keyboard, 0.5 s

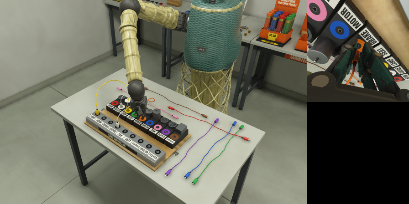R -77 931 1124, 6 95 32, -98 0 18, 14. Base. Camera 1034, -1 60 80, 100 1 0

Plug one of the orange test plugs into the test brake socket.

> a1 f11 s1 x14
